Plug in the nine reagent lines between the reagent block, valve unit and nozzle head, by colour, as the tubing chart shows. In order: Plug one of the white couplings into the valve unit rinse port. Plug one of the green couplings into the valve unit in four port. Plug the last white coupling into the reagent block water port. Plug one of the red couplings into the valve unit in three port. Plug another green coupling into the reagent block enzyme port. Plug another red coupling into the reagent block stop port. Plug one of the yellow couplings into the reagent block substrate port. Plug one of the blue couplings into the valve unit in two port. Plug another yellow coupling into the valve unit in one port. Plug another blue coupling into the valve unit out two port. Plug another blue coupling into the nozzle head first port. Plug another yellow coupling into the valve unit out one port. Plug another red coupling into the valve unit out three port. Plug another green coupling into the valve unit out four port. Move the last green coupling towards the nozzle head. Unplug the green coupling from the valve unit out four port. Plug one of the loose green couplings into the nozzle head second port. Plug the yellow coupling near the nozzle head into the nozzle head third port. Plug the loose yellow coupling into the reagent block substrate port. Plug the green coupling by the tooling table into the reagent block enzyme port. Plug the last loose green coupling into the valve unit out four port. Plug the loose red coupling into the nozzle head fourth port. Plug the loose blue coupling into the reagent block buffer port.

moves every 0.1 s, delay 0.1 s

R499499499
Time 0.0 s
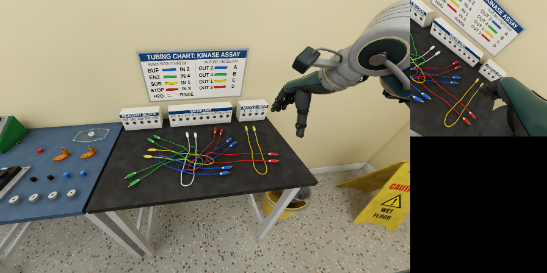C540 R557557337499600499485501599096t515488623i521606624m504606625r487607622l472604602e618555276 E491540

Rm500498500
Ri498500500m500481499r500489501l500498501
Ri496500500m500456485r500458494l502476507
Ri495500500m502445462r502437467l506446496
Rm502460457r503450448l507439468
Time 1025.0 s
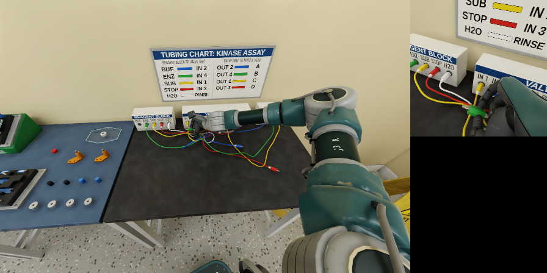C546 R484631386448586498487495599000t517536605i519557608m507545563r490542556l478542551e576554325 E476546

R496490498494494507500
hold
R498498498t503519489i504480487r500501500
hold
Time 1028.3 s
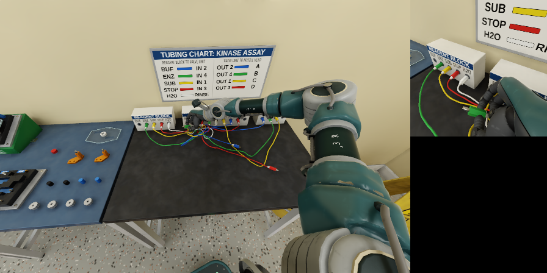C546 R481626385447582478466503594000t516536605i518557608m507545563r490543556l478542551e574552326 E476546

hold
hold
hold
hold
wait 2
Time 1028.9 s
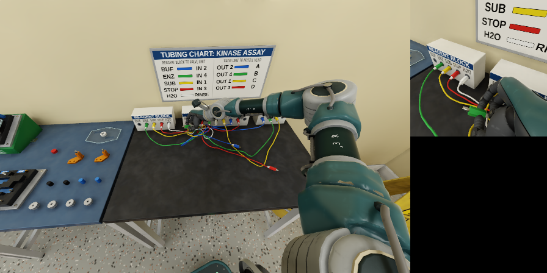C546 R481626386447582478466503594000t516536605i518557608m507545563r490543556l478542551e574552326 E476546

R497499496
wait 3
R497499496500498499500
R496499496500497498500
R496499496500496498500
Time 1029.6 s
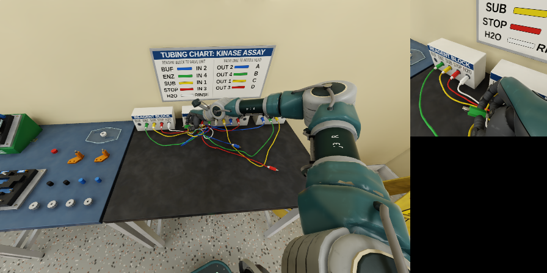C546 R481626386448582477464503593000t516536605i518557608m507545563r490543556l478542551e574553326 E476546

R496499496501496498500
hold
R497499495500499499500
R497499495
hold
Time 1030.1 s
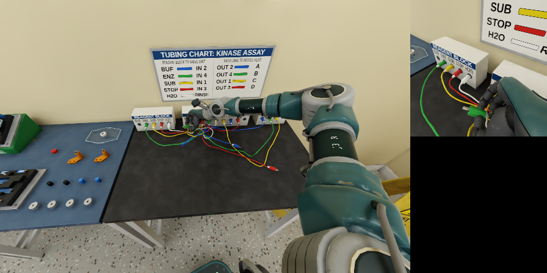C546 R481626385450583476461503592000t516536605i518557608m507545563r490543556l478542551e574554326 E476546

hold
hold
hold
hold
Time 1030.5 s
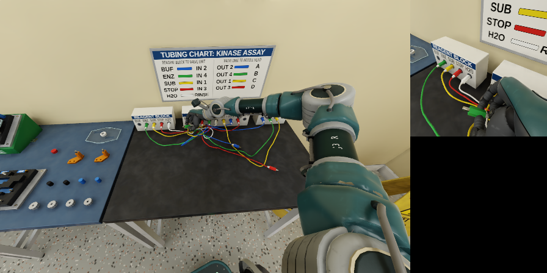C546 R480626385450583476461503592000t516536605i518557608m507545563r490543556l478542551e574554326 E476546

hold
hold
hold
hold
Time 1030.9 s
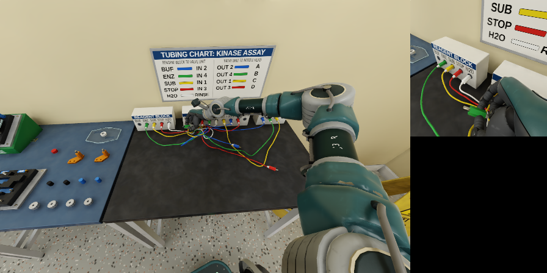C546 R480625385450583476461503592000t516536605i518557608m507545563r490543556l478542551e574554326 E476546

hold
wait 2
R497499496500500498500t505520488i505479485
hold
R497499496501500498500
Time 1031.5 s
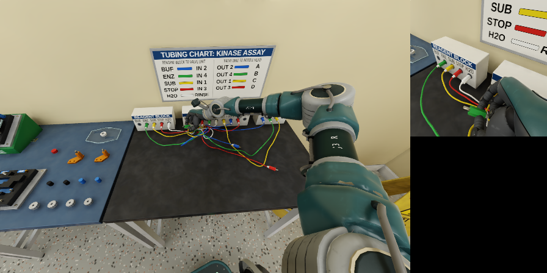C546 R480625385451584476461503592000t516536605i518557608m507545563r490543556l478542551e573553326 E476546

R497499496501500498500
R497498496500500498500
R497499496
hold
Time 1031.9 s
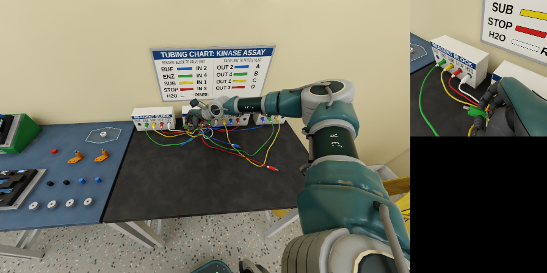C546 R480625385452585477462503592000t516536605i518557608m507545563r490543556l478542551e572552326 E476546

hold
hold
hold
hold
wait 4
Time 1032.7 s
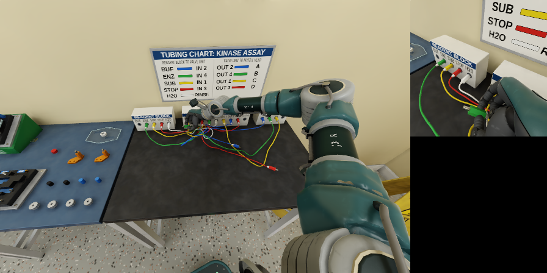C546 R480625385452585477462503592000t516536605i518557608m507545563r490543556l478542551e572552326 E476546

hold
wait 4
R497498496500499499500
R496498496500498499500
R495498496500497500500
